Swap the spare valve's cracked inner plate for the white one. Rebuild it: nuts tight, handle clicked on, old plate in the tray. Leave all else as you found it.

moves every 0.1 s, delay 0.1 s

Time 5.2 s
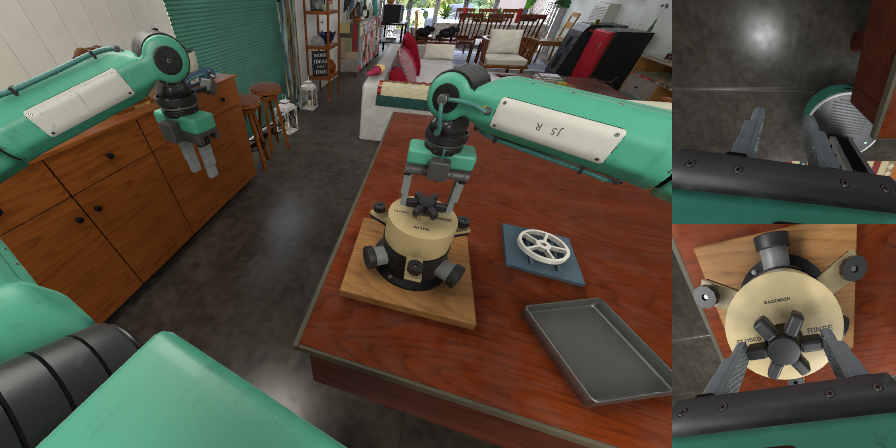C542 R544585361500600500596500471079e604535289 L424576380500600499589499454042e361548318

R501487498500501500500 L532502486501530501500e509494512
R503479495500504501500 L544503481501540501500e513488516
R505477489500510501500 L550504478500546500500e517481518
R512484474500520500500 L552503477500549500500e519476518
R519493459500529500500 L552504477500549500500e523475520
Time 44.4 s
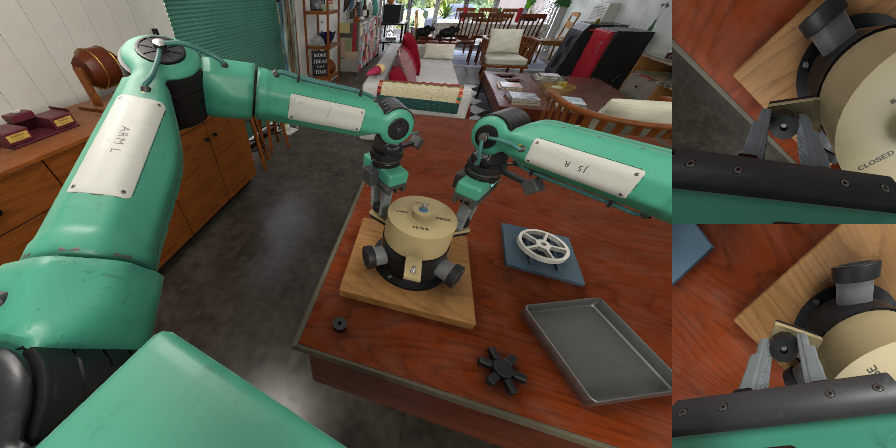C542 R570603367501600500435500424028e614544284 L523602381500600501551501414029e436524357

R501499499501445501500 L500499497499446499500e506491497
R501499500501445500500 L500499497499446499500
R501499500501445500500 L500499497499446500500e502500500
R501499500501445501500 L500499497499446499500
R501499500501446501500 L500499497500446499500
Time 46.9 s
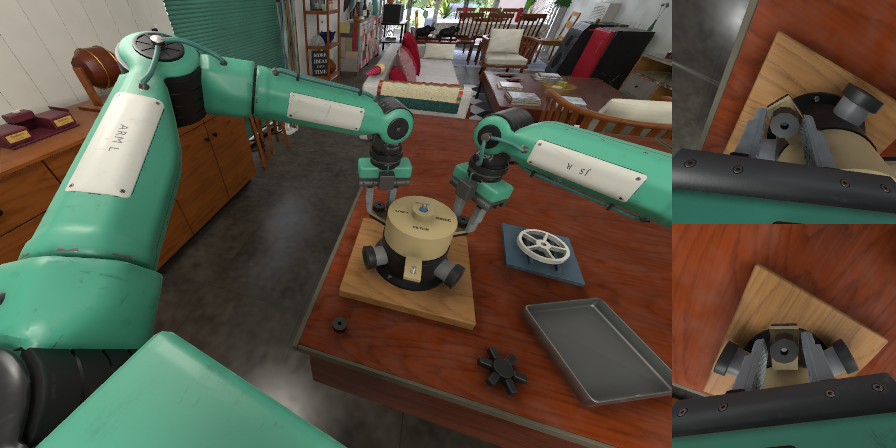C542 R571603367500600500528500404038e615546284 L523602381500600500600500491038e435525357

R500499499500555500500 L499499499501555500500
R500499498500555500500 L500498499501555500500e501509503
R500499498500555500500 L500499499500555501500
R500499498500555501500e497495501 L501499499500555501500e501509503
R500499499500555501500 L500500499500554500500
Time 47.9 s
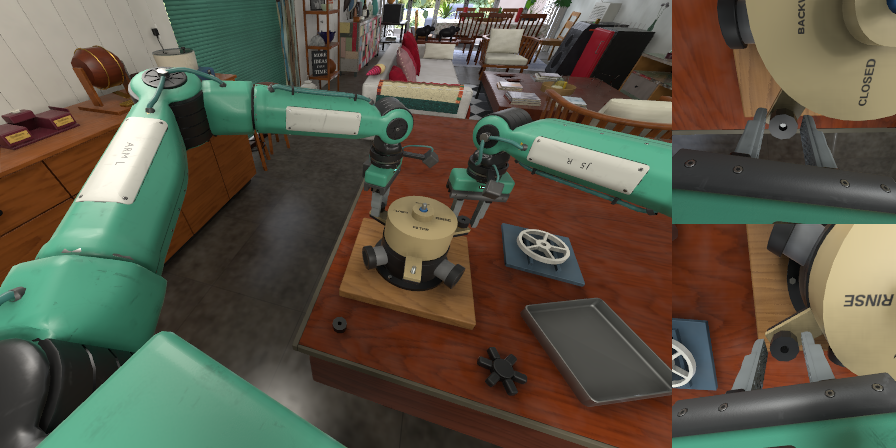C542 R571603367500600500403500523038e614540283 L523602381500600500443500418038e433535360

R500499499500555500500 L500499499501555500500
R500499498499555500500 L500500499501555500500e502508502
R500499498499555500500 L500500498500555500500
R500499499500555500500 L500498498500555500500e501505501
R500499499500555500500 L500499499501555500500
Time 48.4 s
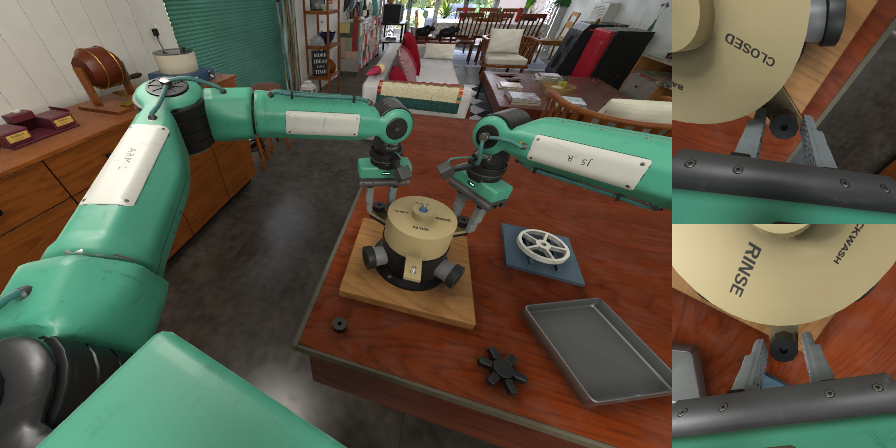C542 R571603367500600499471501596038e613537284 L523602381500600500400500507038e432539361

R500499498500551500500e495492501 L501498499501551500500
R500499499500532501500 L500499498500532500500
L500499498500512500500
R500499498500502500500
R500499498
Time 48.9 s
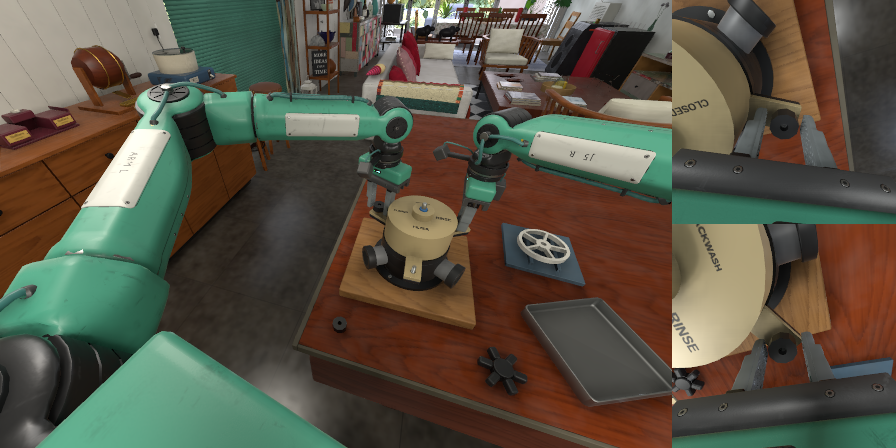C542 R571603367499600500539500592038e612533283 L523602380500600500429500570038e432541361

L500499499
R500499499500499500462 L500499499500499500462
hold
R501499499500500500500
hold
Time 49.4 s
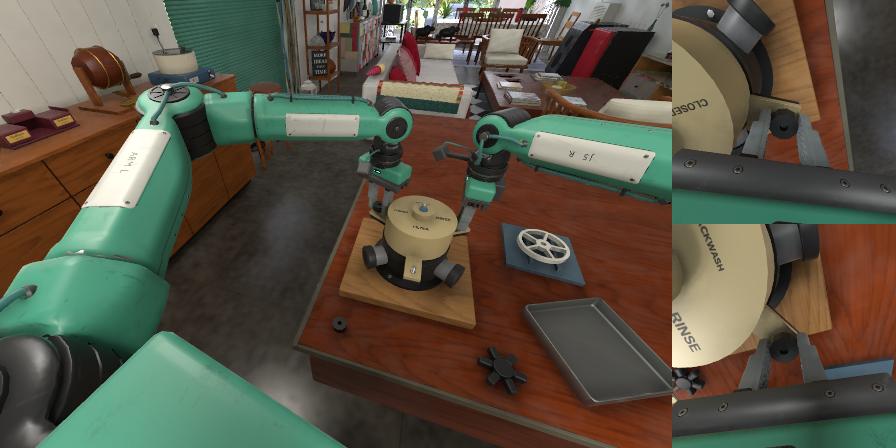C542 R570603367500600500539500592029e611533283 L523602381500600500428500570028e432541361

R501499499500496500500 L501499498500497500500
R501499499500477500500 L501499498500477500500e503497500
R501499499501457500500 L501499498500456500500
R501499499501447500500 L501499499500447500500e503494499
R501499499501445500500 L500499499500446500500
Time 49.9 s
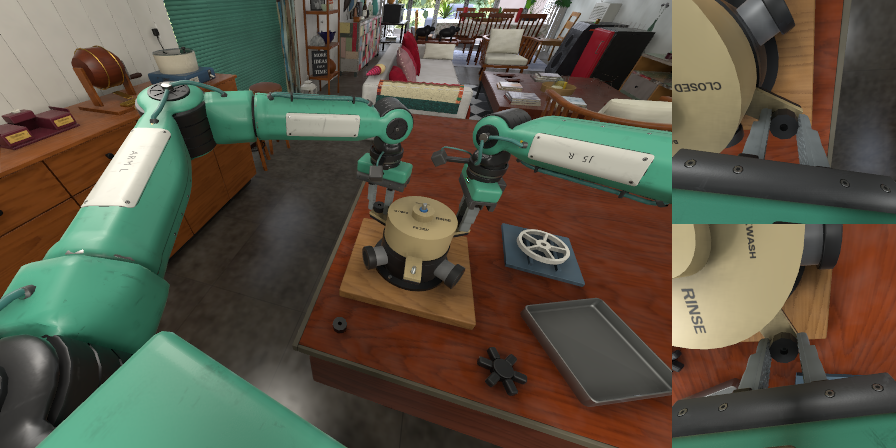C542 R571603366500600499506501600029e612535283 L523602381500600500409500541028e432540361

R501499500501445500500 L500499499500445500500e503495499
R501499500501445500500 L500499499500445500500
R501499500501445500500 L500499499500444499500e503494499
R501499500501445500500 L500499499500445499500
R501499500501445501500 L500499498499445499500e503494499
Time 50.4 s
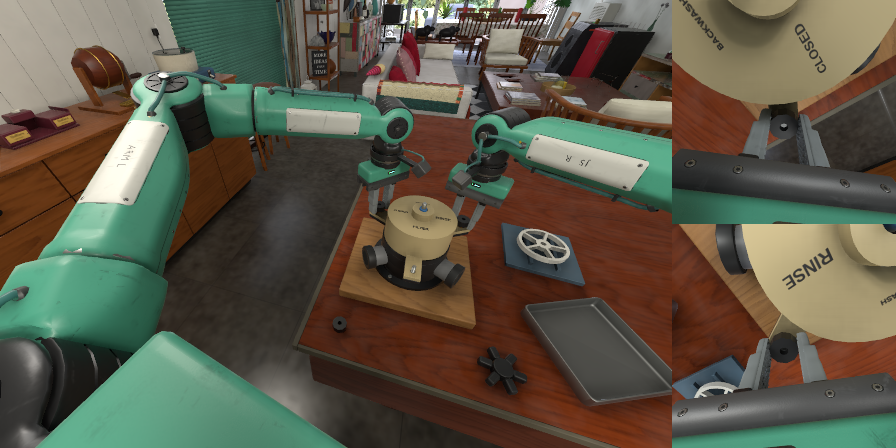C542 R570603366501600499417501556029e613539284 L523602381500600500418500443028e433536360

R501499500501445501500 L500499498500445499500
R501499500502445501500 L500499498500445500500e503494499
R501499500502445501500 L500499498500445500500
R501499500501445501500 L500499498500445499500e503493498
R501499500501445501500 L500499498500445499500
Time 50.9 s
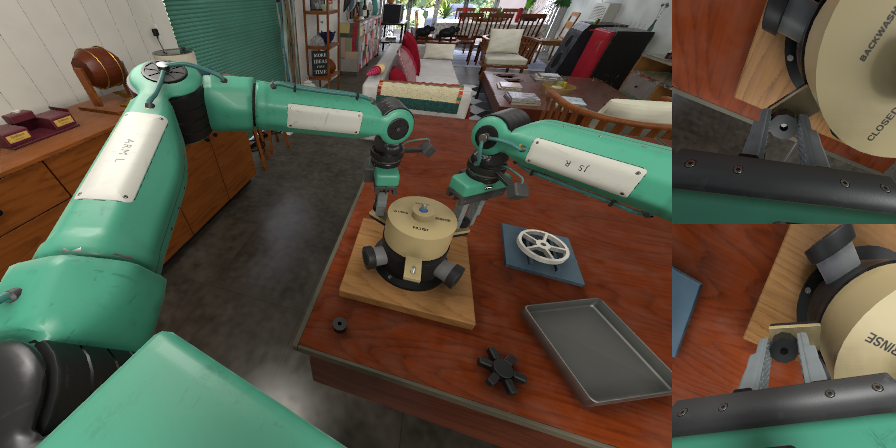C542 R570603366501600499410501457029e614543284 L523602381500600500508500400028e434532360

R501499500501445501500e500504501 L500499498499445500500e504492498
R501499500501445501500 L500499498499445500500
R501499500501445500500 L500499497499445499500e504492498
R501498500501445500500 L500499497499445499500
R501499500501445500500 L500499497499445499500e505491497
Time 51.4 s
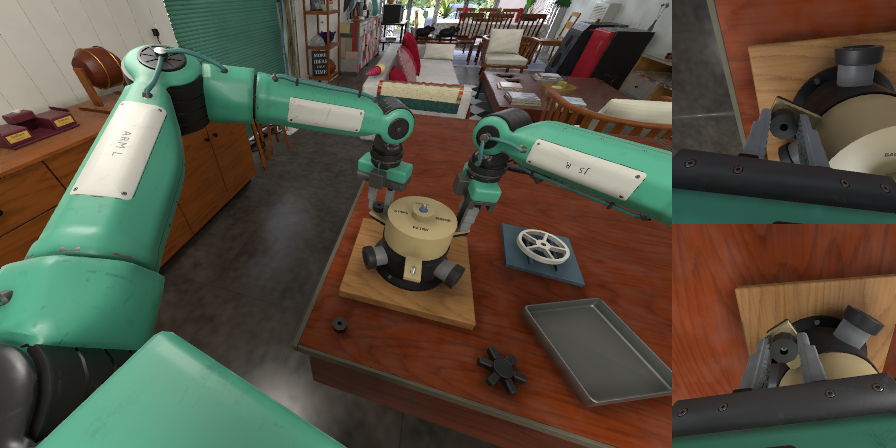C542 R571603366500600500492500400029e615545284 L523602381500600501590501456028e435527358

R501499500501445500500 L500499497499445499500
R501499500501445500500 L500499497499445499500
R501499500501444500500 L500499497499444499500e506491497
R501498499501445501500 L500499497499445499500
R501498499501449501500 L501499497500449499500
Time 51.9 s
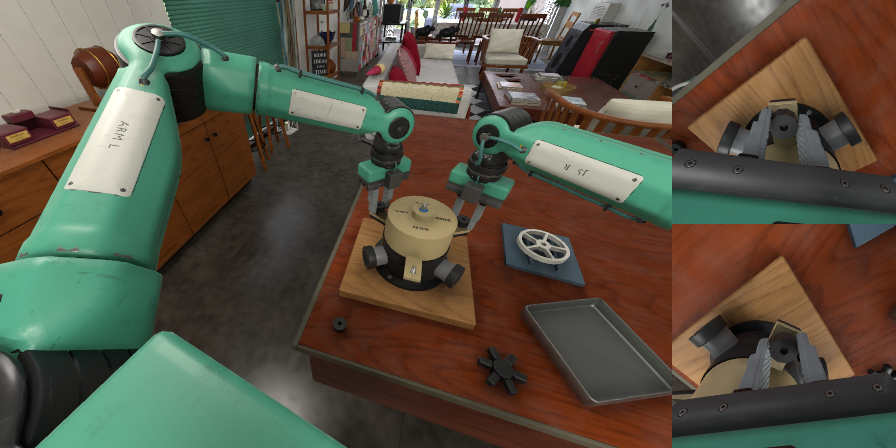C542 R570603366500600499582499443029e615547284 L523602381499600500583500556028e437521356

R501499499501468501500 L501499497500468499500e505495498
R501499499501489501500 L501499497500489499500
hold
R501499499501500501500
hold
R501499499501501501510 L501499497500500500510
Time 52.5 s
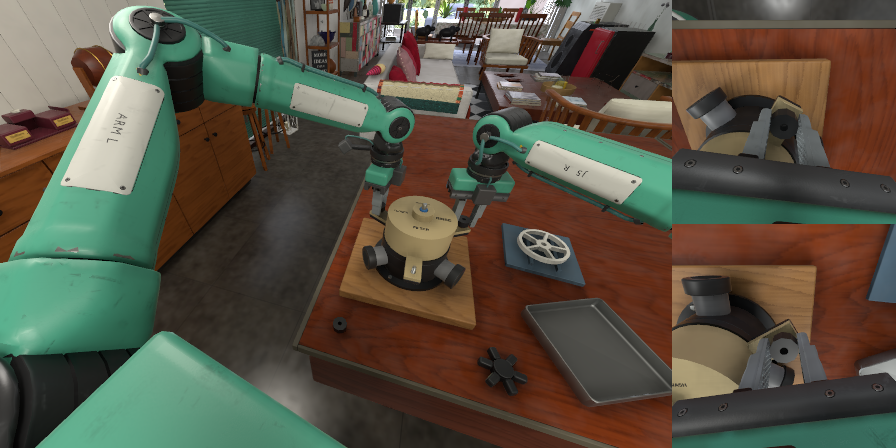C542 R570603366500600499599500489029e615548284 L523602381499600500546500589028e438518354

R501499499501501501509
L501499498500501499500
R500499499 L500499499
R499499499500504500500 L499499499500504500500
R500499499500523500500 L500499499500523500500
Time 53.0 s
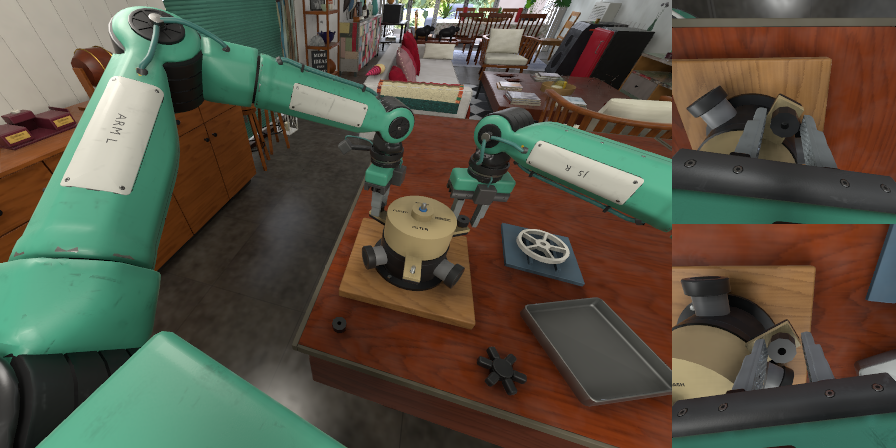C542 R571603367500600500599500488038e615548284 L523602381500600500546500589038e438518355

R500499499500543500500 L500499499500544500500e499511505
R500499499500553500500 L500500499501554500500
R500499499500555500500e498495501 L500499499501555500500e498513505
R500499498500555500500 L499499498500554500500
R500498498500555500500 L500498499500555500500e499512504
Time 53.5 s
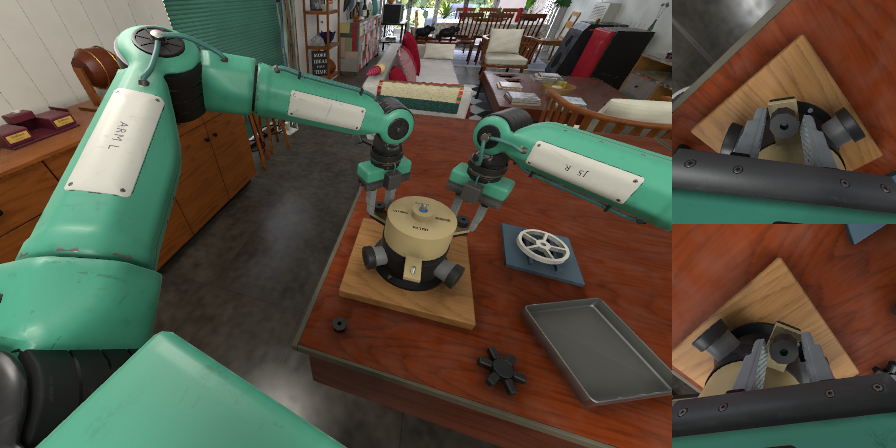C542 R571603367500600500564500424038e615547284 L523602381500600500595500532038e436523357

R500499499500555501500 L500499499500555500500
R500499499500555501500 L501499499501554500500e501511504
R500499499500555500500 L500500499501555500500
R500499498500555500500 L500499498501555500500e500509503
R500499498499555500500 L500499498500555500500
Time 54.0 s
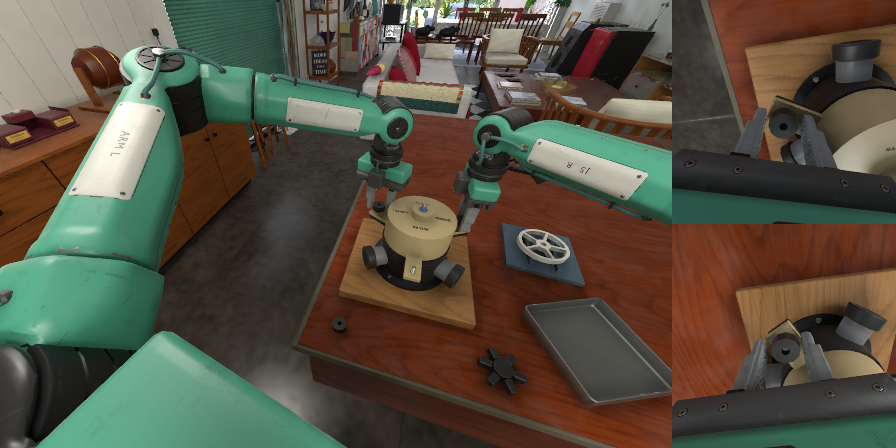C542 R571603367500600500466500406038e614544284 L523602381500600500576500435038e434529358

R500499499499555500500 L500499499500555501500e502509503
R500499499500555500500 L500499499501555501500
R500499498500555500500 L501499499501555500500e500508502
R500499498500555500500e497495501 L500499499500555500500
R499499499500555500500 L500499499500555500500
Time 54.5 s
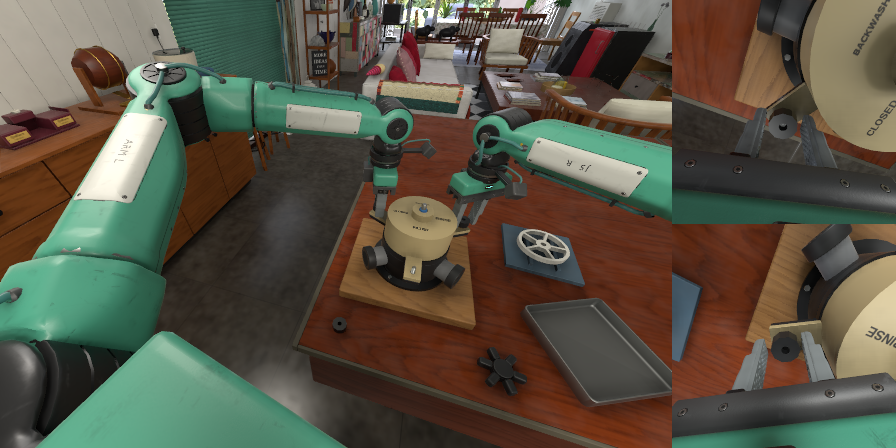C542 R571603366500600499402500481038e614542284 L523602381500600500482500402038e433533360

R499499499500555500500 L500499498501555500500e500508502
R500499499500555500500 L500499499501555500500
R500499498500555500500 L500498499501555500500
R500499498500555500500 L500499499500555500500e502508502
R500499499499554500500e495493501 L500499499500555500500
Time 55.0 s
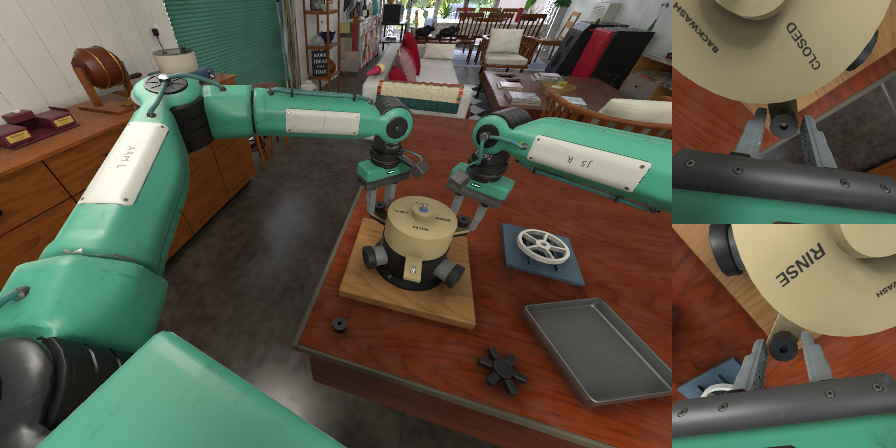C542 R571603367500600500435500576038e613539284 L523602381500600500406500466038e432538361

R500499499499555501500 L500499498501555500500
R500499499500556500500 L500499498501555500500e503508502
R501499498500551500500 L501499499500551500500
R500499498500532500500 L501499499500532500500e503503501
hold
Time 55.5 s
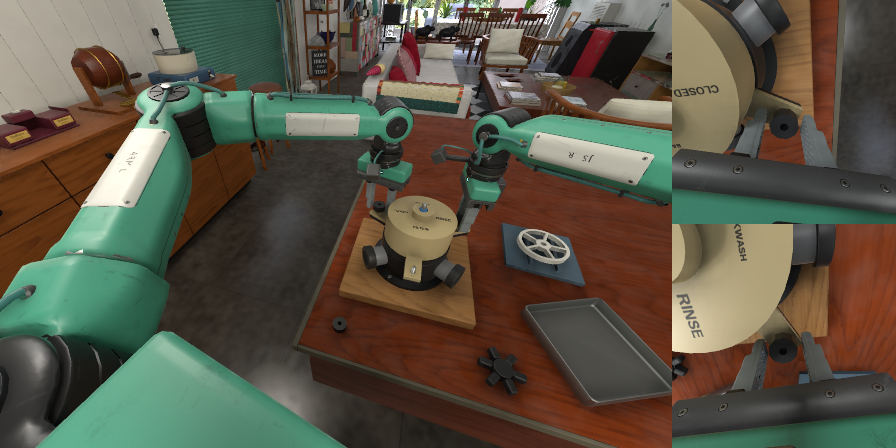C542 R571603367500600500530500595038e612534283 L523602381500600499422500563038e432541361

hold
L500499498500500500500
hold
R500499499500500500462 L500499499500500500462
hold
hold
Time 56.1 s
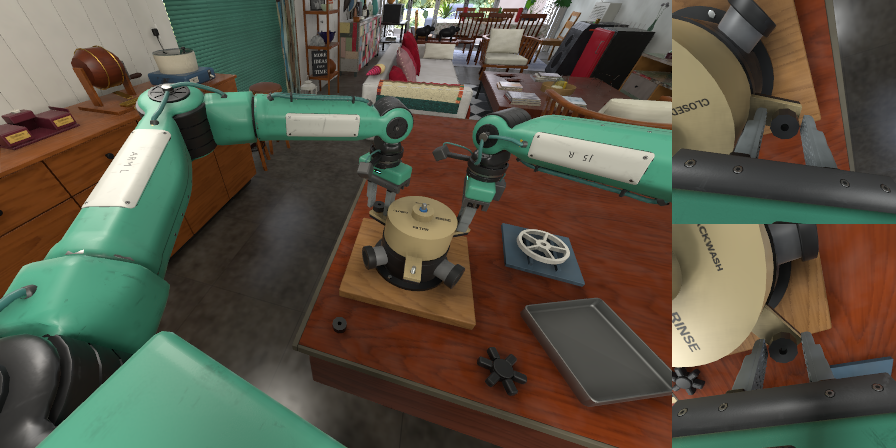C542 R571603367500600500539500592035e611534283 L523602381500600499428500570030e432541361

hold
R501499499501496500500 L500499498500496500500
R501499499501477500500 L500499498500477500500
R501499499501456500500 L500499498500456500500e501495499
R501498499501447500500 L500498498500447500500
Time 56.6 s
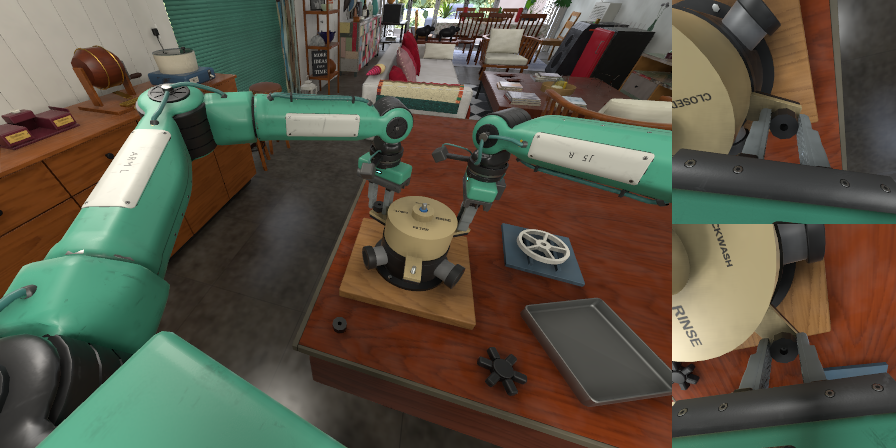C542 R571603366500600499525501597028e612535283 L523602381500600500419500559029e432540361

R501498499501445500500 L500499498500445500500
R501498500501445500500 L500499498500445500500e503495499
R501498500501445501500 L500499498500445500500
R501498500501445501500 L500499498500445500500e503494499
R501498500501445501500 L500499498500445500500
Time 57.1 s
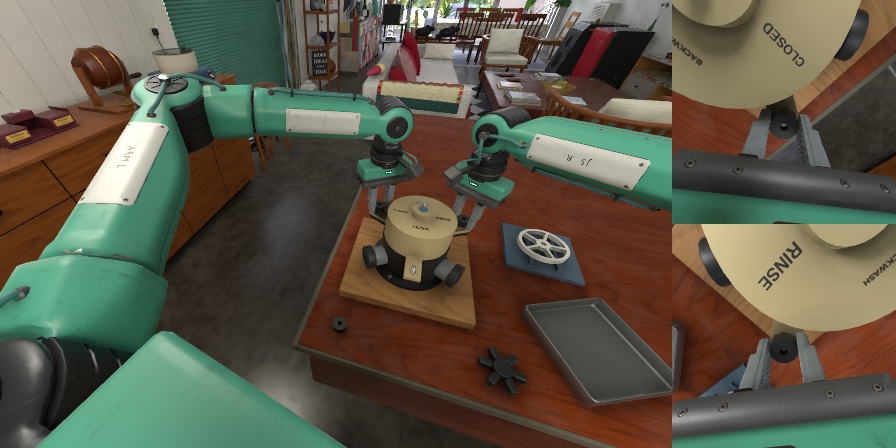C542 R570603366500600499430501572028e613539284 L523602381500600500408500461029e433537361

R501498500502445501500 L500499498499445500500e503494499
R501498500502445501500 L500499498499445499500
R501498500501445501500 L500499498500445500500e503492498
R501498500501444501500e500505501 L500499498500445500500
R501498500501444501500 L500499498499445500500
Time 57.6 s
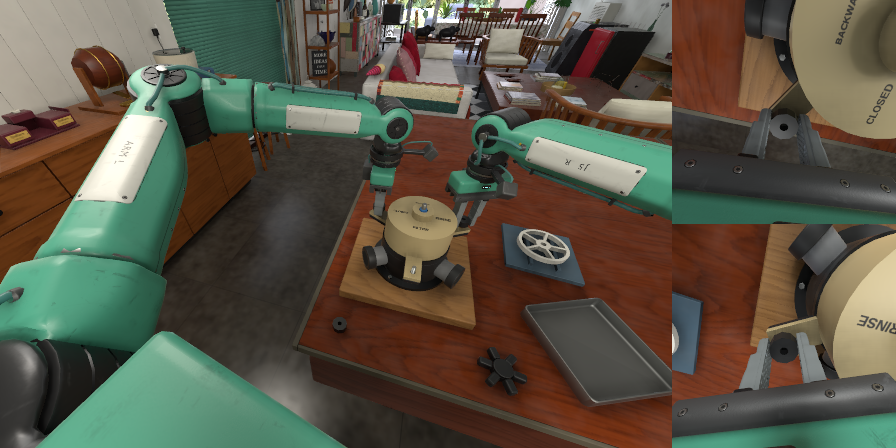C542 R571603366501600499403501477028e614542284 L523602381500600500487500401029e433533360

R501498500501445501500 L500499498499445500500e505495499
R501498500501445501500 L500499498500445500500
R501498500501445501500 L500499498499444500500e504492498
R501498500501445501500 L500499498499444499500
R501498500501445501500 L500499498500445499500e504491497
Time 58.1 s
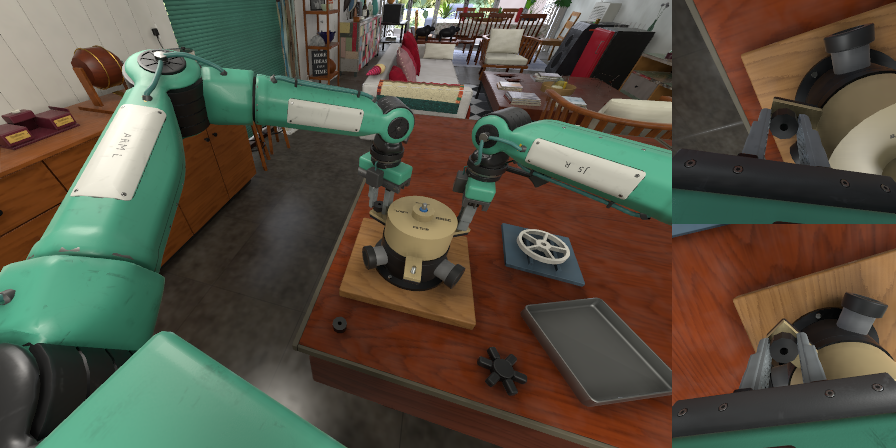C542 R571603366501600500472500404028e614545284 L523602381499600500579501439029e435528358

R501498500501445501500 L500499498499446499500
R501498500501445501500 L500499498499445499500e505491497
R501498500501445501500 L500499497500445499500
R501498499501445500500 L500499497500445500500
R501498499501446500500 L500499497500445500500e508491497
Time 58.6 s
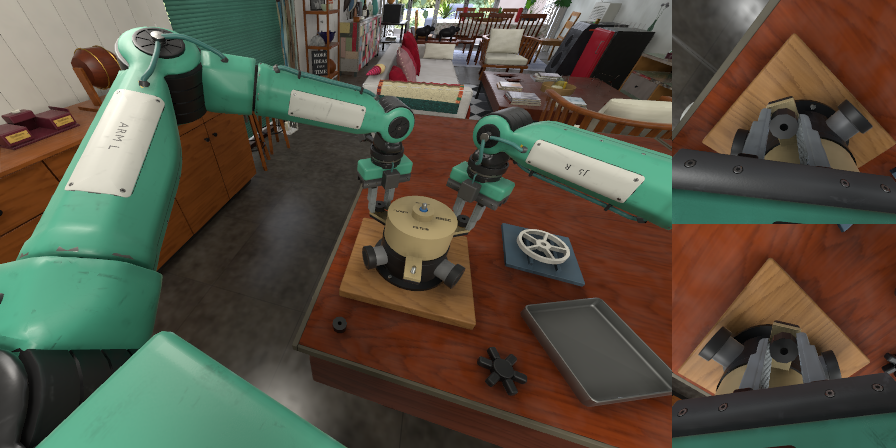C542 R570603366500600500569500427028e615547284 L523602381499600500593500538029e436522356

R501498499501449500500 L500499498500449499500
R501498499501468501500 L500499498500468499500
R501498500501489501500 L500499498500489500500
hold
hold
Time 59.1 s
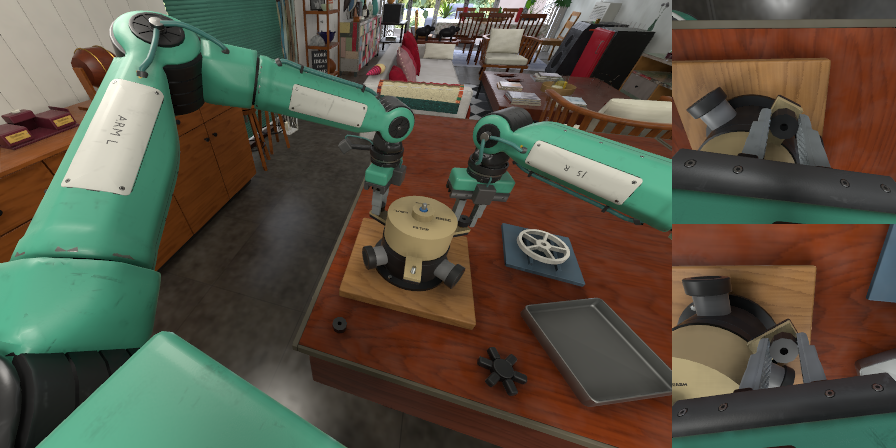C542 R570603366500600500599500489028e615549284 L523602381500600500546500589029e438519355

R501498499501500501510 L500499498500500500510
L500499498500500500509
hold
R500499499500501500500
R500499499500505500500 L500499499500504500500e504500500
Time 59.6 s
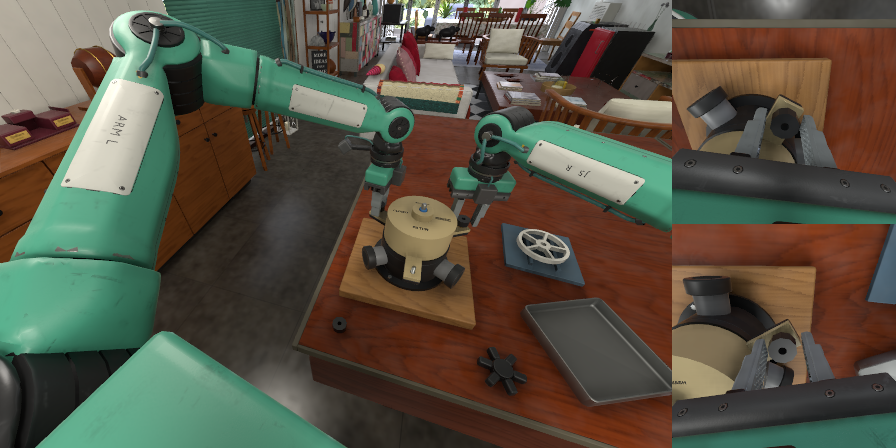C542 R571603367500600500599500489038e615549284 L523602381500600500546500589038e438519355

R500499499500523500500e498497501 L500499499500524500500e502504502
R500499499500543500500 L501499498500544500500
R499499499500553500500 L500499498500553500500e498514506
R499500499500555500500 L500499499500555500500
R500499498500555500500 L500499499501555500500e497512504
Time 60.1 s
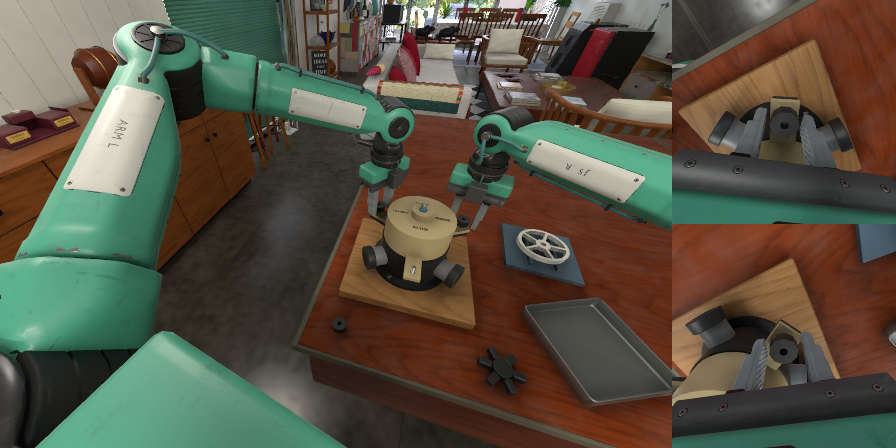C542 R571603367500600500579500439038e615547284 L523602380500600500586500552038e437522356

R500499498500555501500 L500499499501555500500
R500499498500556501500 L500499499500555500500e500512504
R501499499499555500500 L500499499500555500500
R500499499499555500500 L500499499500555500500e500509503
R500499499500555500500 L500499499501555500500
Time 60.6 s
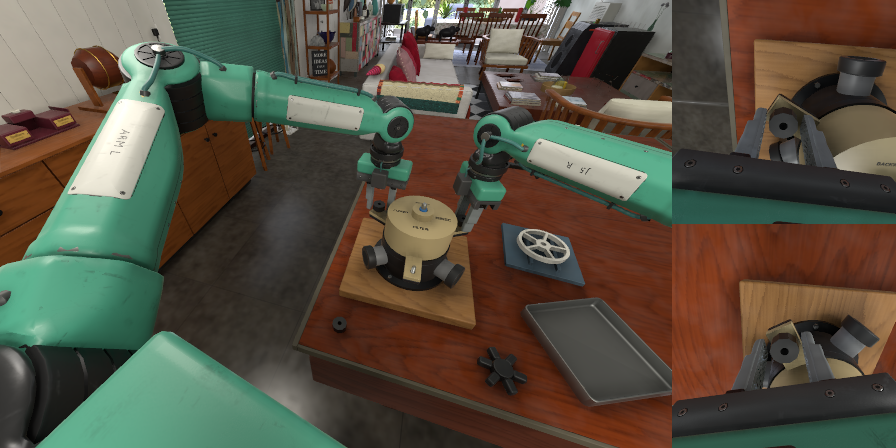C542 R571603367500600500486500401038e614545284 L523602381500600500587500452038e434528358

R500499498500555500500e498494500 L500499498501555500500
R500499498500554500500 L500499498501554501500
R499499499500555500500 L500498499500555500500e502509503
R500499499500555500500 L500500499500555500500
R500498499500555500500 L500499499501555500500e502507502
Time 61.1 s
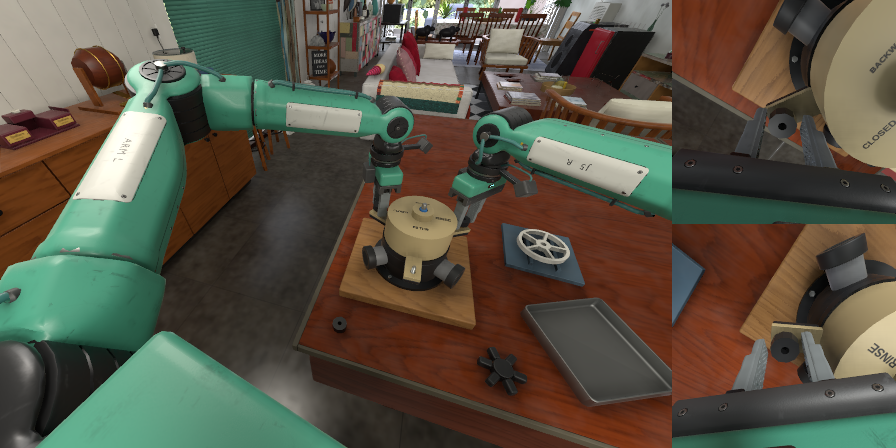C542 R571603367500600500408500461038e614542284 L523602380500600500503500400038e433532360

R500499498500555500500 L500499499501555500500
R500499498500555500500 L500498499501555500500
R500499499500554500500 L500499499501555500500e502507502
R500499499500554500500 L500499499500554500500
R500499498499555500500 L500499498500555500500
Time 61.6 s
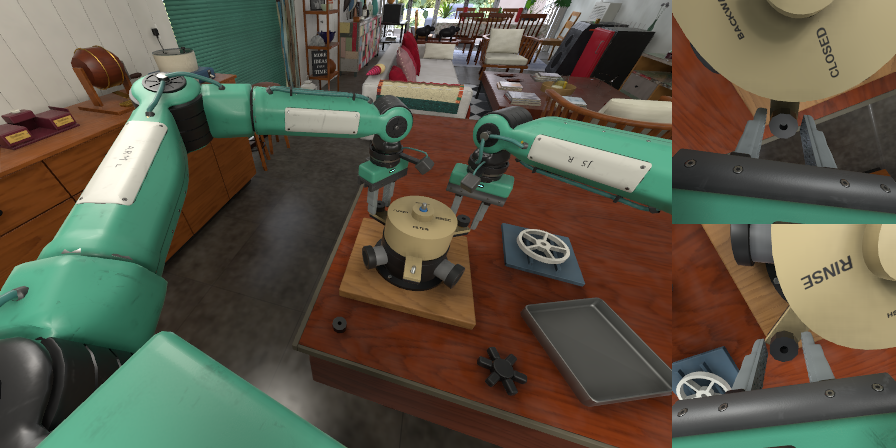C542 R571603367500600500420500560038e613539283 L523602381500600500415500448038e432536360

R500499498499555501500e496493501 L500500498501555500500e502507502
R500499499500555500500 L500499499501555500500
R500499499500555500500 L501498499501555500500e502504501
R500499498500551500500 L500499499501551500500
R500499498500532500500 L500499498500532500500
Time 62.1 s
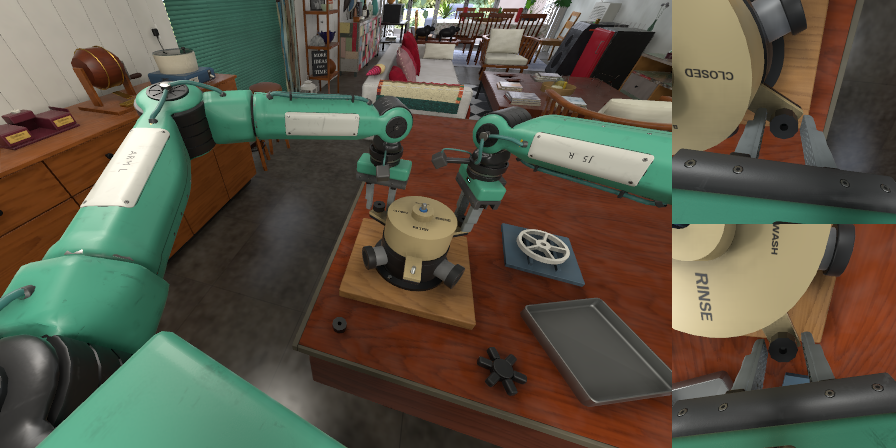C542 R571603367500600500511500599038e612535283 L523602381500600500412500547038e432540361

R500499499500511500500 L500499498500511500500
hold
hold
R501499498500500500462 L500499499500500500462
hold
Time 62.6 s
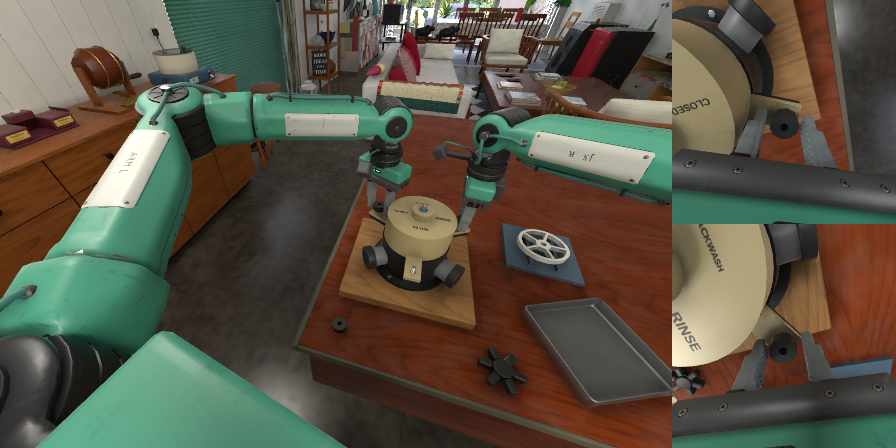C542 R570603367500600500539500592038e612534283 L523602380500600500428500570038e432541361

R500499499
hold
R500499499500496500500 L501499498500496500500
R500499499500477500500 L501499498500477500500
R500499499501456500500 L501499498500456500500e503494499
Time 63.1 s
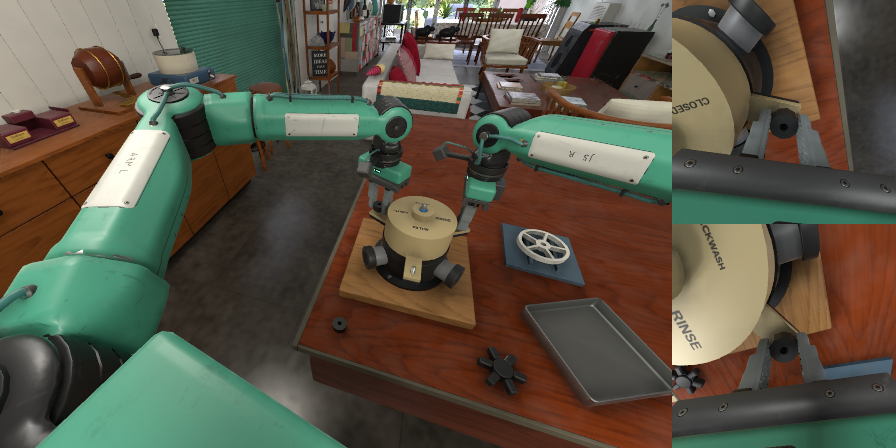C542 R571603367500600499537501593029e612534283 L523602381500600500427500568028e432541361

R500499499501447500500 L500499498500447500500
R500499499501445500500 L500499498499445500500
R500499499501445500500 L500499498499445500500e505496500
R501499499501445500500 L500499498499445500500
R501499499501445500500 L500499498500445500500e504494499
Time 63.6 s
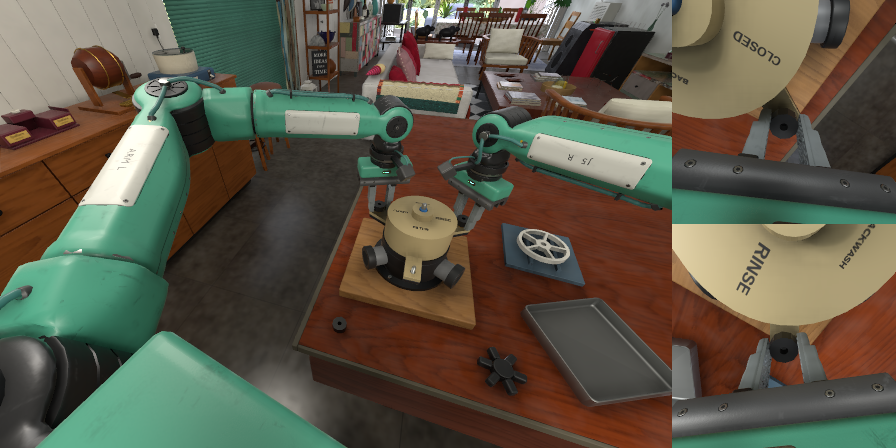C542 R570603366500600499447501585029e613538284 L523602381500600500402500481028e432538361

R501499499501445501500 L500499498499445500500
R501498499501445501500 L500499498499444500500e503495499
R501498499501445501500 L500499498500444500500
R501498499501445501500 L500499498500445500500e504494499
R501498499501445501500 L500499498499445500500e504492498
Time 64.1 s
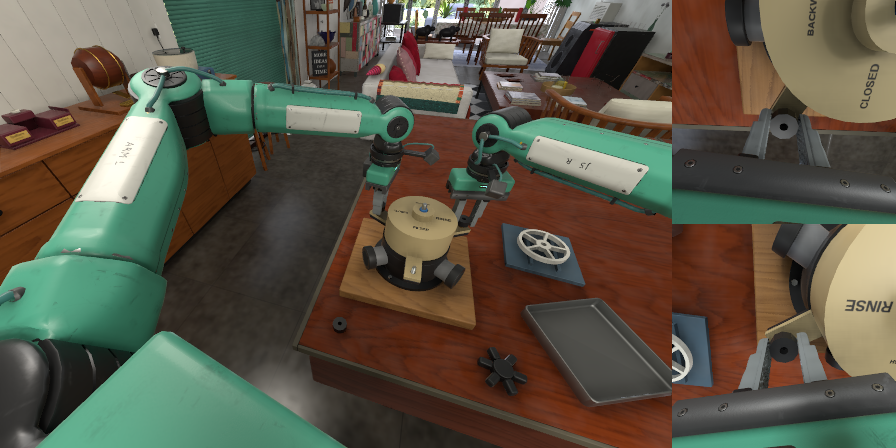C542 R571603366501600499400501497029e614542284 L523601381500600500467500405028e433534360

R501498499501445501500 L500499498499445500500
R501498499501445501500e500504501 L500499498500446500500e504493498
R501498499501445501500 L500499498500445500500
R501498500501445500500 L500499498499445500500e504492498
R501498500501446500500 L500499497499445499500
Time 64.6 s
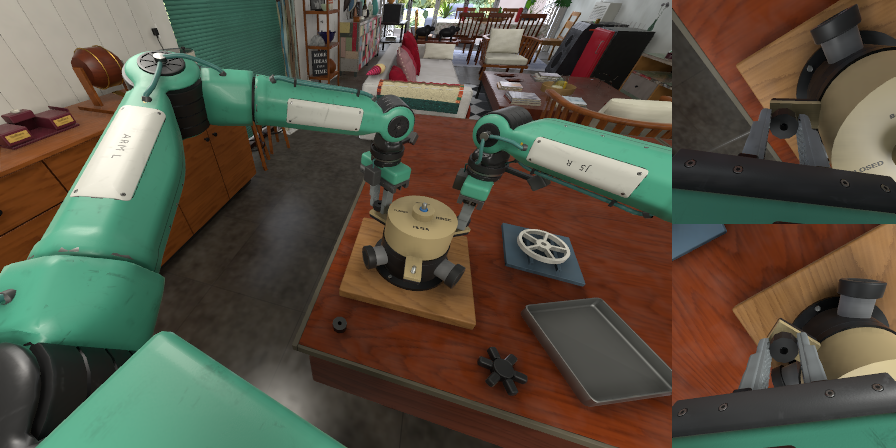C542 R570602366500600500453500412029e614544284 L523601381500600501565501424028e434529359

R501498500501445500500 L500500497499445499500e504492498
R501498500501445500500 L500500497499445499500
R501498500501445500500 L500500497499445500500e507493498
R501498500501445500500 L500500497499445500500
R502498500501445501500 L500500497499445499500e506491497
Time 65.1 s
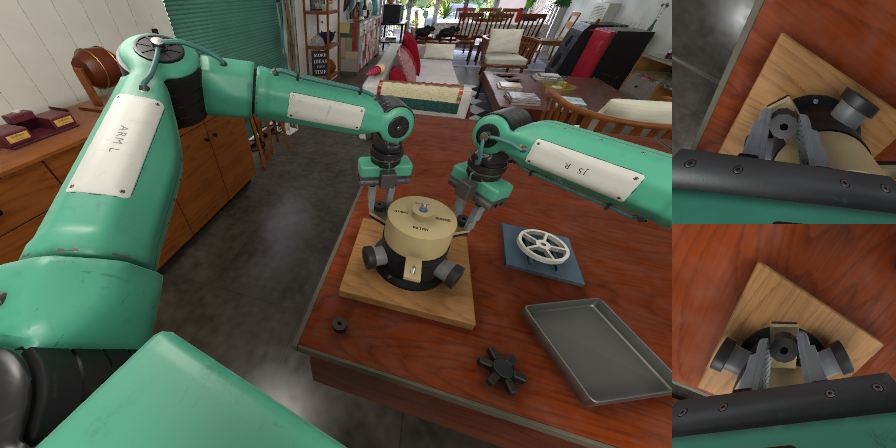C542 R570603366500600500552499415029e615546284 L523601381499600501598500518028e436524357

R501498500501445501500 L500500497499445499500
R501499499501450500500 L501499498499449500500
R501497499501468499500 L500498498499468500500e506494498
R501496499 L500497498
hold
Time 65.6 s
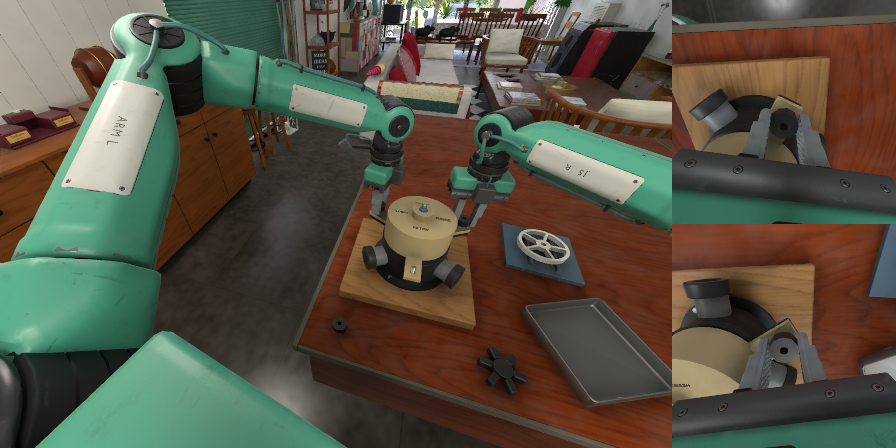C542 R570602366500600500599500487029e615548284 L523601381500600499548501588028e438519355

L501498498500500500500
L501498498
hold
R501496499 L500496498
R501487499 L500487498
R502475499 L501476499500501500500
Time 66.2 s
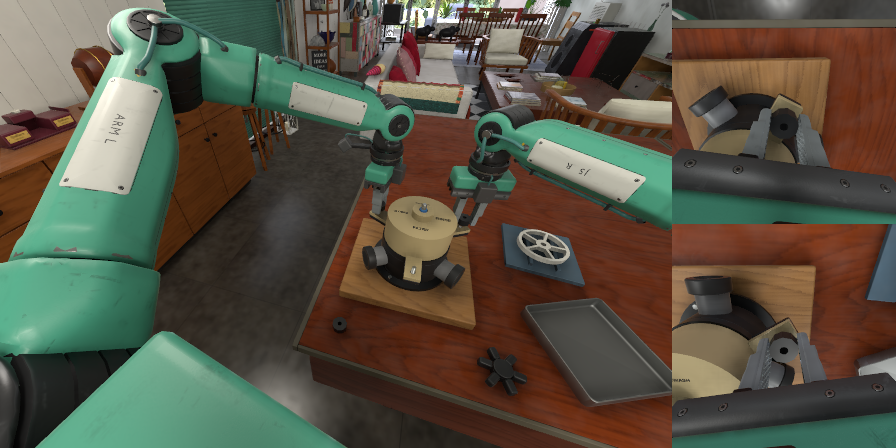C542 R570602366500600500599500488029e615548284 L523601381500600500546500589028e437518355

R506464495501506500500 L502466506500506500500
R512463489500513500500 L502464516501511500500
R528486480500518500500 L505487532500515501500e517508504
R541514472500521501500e533505471 L509514548500518501500e528523511
R548532470499522501500 L511532554500519500500e531534514
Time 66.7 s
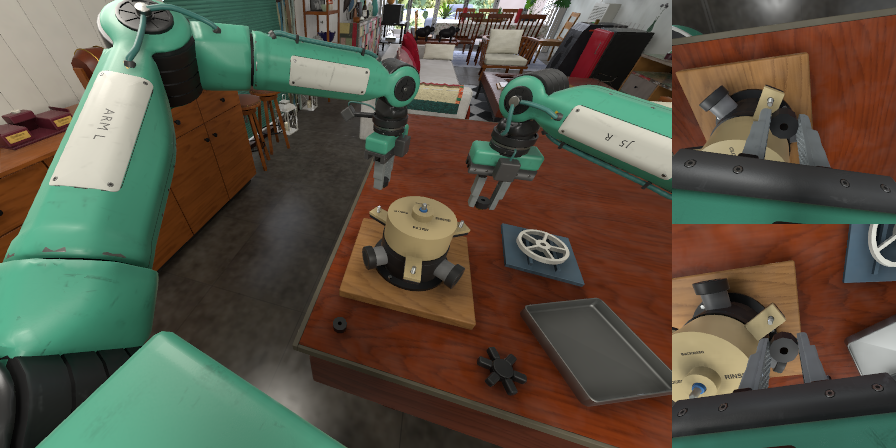C542 R577588363501600501596500472029e620541279 L524587389500600500559500581028e440516354

R545537471499522500500 L510538552501518500500e532539513
R540540471500522500500 L506542548502518500500e534541511
R537542473500521500500 L505544544502519499500e535543509
R532546477500521500500 L506546539502518499500e536546506
R526548482500520500500 L505549533501517500500e539548502
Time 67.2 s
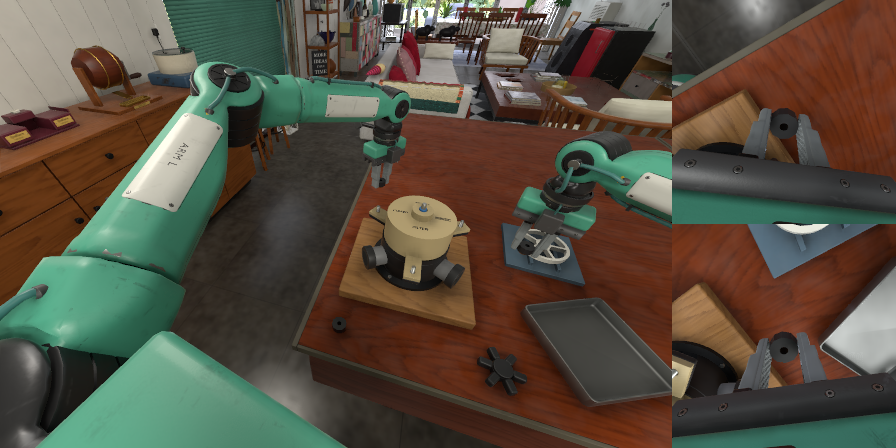C542 R600609347500600500576500435029e637550260 L528608416500600499583501555028e455536360

R515545489500517500500 L502547521501515500500e529540499
R505538496500513500500 L500540510501512500500
R499528499500507500500 L499529503
R498519500 L499520499501502500500
R499509499 L499509498
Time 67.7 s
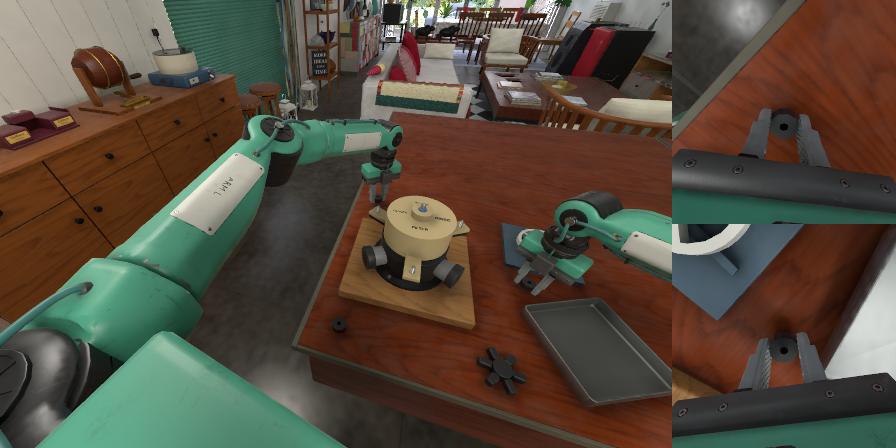C542 R607631342500600500556500417029e640560255 L530630426500600499594501534028e467554360

hold
L499502499
hold
hold
R500501499500500500513 L499502499500500500514
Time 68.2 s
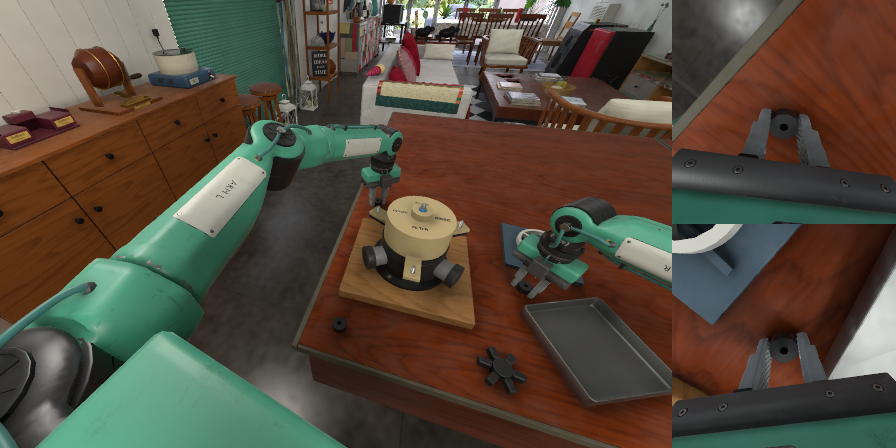C542 R607634342500600501556501417029e640561256 L530632427500600500594500533028e467555361

hold
hold
hold
R499495499 L499495498
R499482499 L499482498
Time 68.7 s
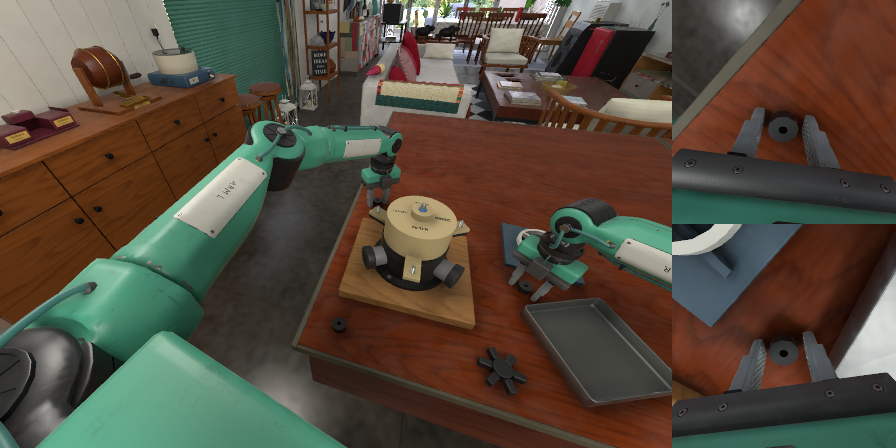C542 R607634342500600500556501417042e640562255 L530633426499600500594501533042e467556360

R499469499500503500500 L499467497500499500500
R502462499500518500500 L500454492500497500500
R505463499499534500500 L501447485500496500500e493469498
R508463499499542500500 L503447476500496500500e488464496
R509465500500542500500 L505450468500496500500e487466496
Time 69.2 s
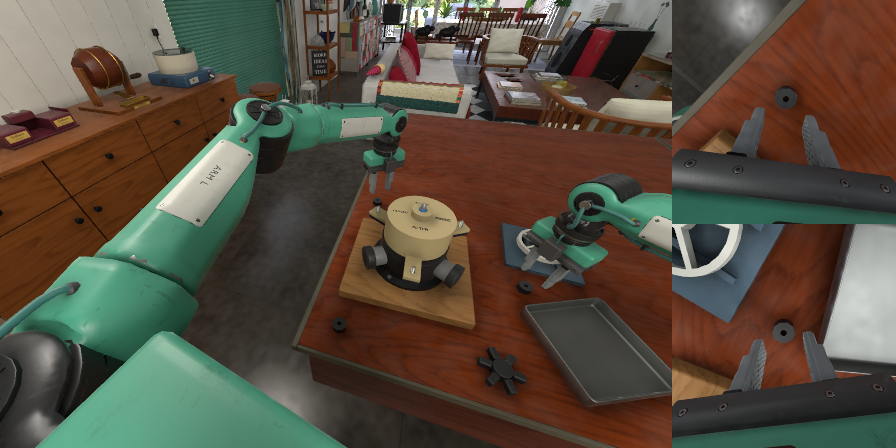C542 R609619342500600500532500405042e641555254 L531615423500600500593500537042e463544360

R508470500500537500500 L506454462499496500500e487468494
R506478499500529500500 L507459457499496500500e489470493
R503487499500516500500 L508463454500496500500e490472492
R501495499500505500500 L509466451500496500500e491476492
L509469449499496500500e494477491
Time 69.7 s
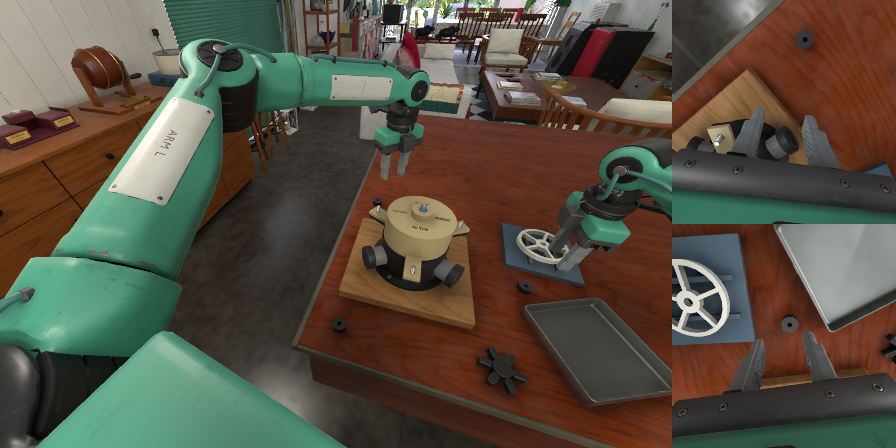C542 R613606342500600500473500404042e641548253 L534591403500600501590500544042e453525357

L508473448499495500500e496478491
L509476446499495500500e499479490
L509479447499496500500e501481490
L508484451499497500500e503485492
L507489459499497500500e504489493
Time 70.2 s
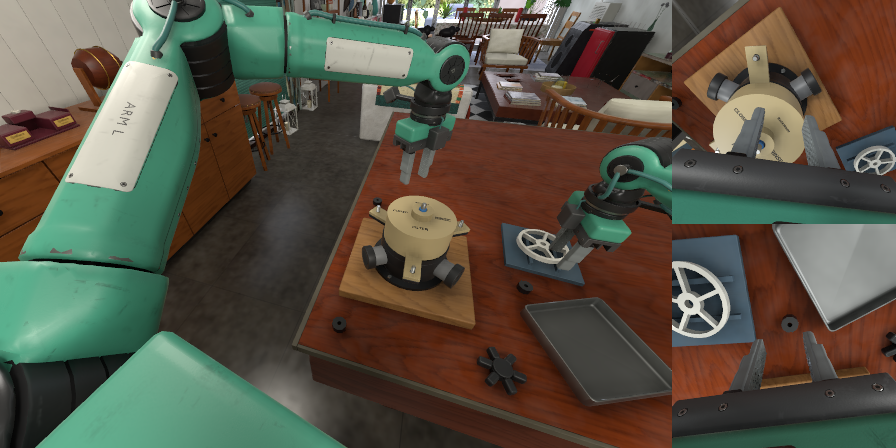C542 R613606342500600500473500404042e641548253 L540577375500600501586500551042e450511351

L505496468499498500500e505494496
L504501477499498500500e505497498
L502502488
hold
hold
